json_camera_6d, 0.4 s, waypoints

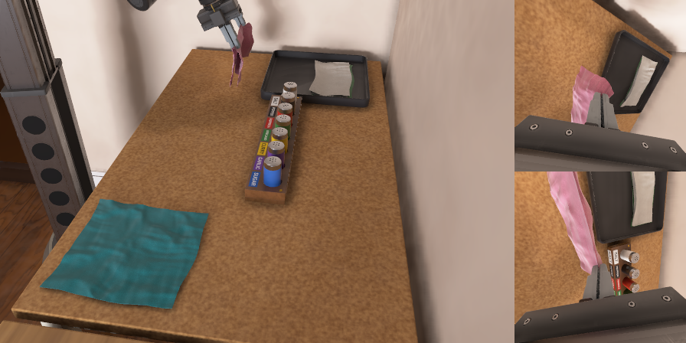R -63 -359 1292, 41 74 53, 91 -29 -30, 2. L -51 -469 1435, 41 73 54, 91 -29 -30, 2. Base. Camera 677, 0 -80 -61
{"right": {"position": [-0.063, -0.359, 1.292], "rotation": [0.067, -0.607, 0.792, 0.907, -0.293, -0.301], "gripper": 0.002}, "left": {"position": [-0.051, -0.469, 1.435], "rotation": [0.059, -0.611, 0.789, 0.909, -0.295, -0.296], "gripper": 0.002}, "base": [0.000, 0.000, 0.000]}

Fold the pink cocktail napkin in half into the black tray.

{"right": {"position": [-0.052, -0.356, 1.296], "rotation": [0.066, -0.603, 0.795, 0.913, -0.285, -0.292], "gripper": 0.000}, "left": {"position": [-0.041, -0.466, 1.440], "rotation": [0.058, -0.610, 0.790, 0.914, -0.286, -0.288], "gripper": 0.006}, "base": [0.064, 0.000, -0.002]}
